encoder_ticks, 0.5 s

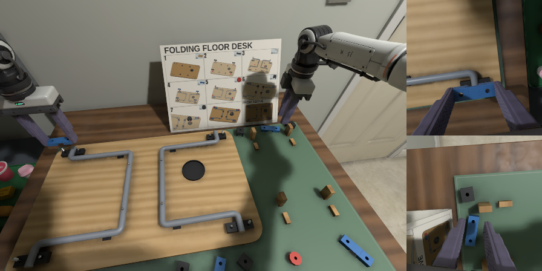R joints 88 36 -100 48 -84 81 -65, 606 -362 80, -1 -1 -100, -98 21 1, 31. L joints 92 42 -100 62 -85 83 19, 580 356 107, 0 0 -100, 0 100 0, 67. Torso joints 371. Base. Camera 148 -11 538, 66 -10 -74, -14 -99 0
3052,2452,914,2598,1091,2975,1304,31,3095,2530,908,2757,1083,2993,2270,67,371,0,0,2048

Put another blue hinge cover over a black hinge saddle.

3013,2432,914,2569,1087,2940,1289,31,3095,2530,908,2757,1084,2993,2270,59,371,0,0,2048
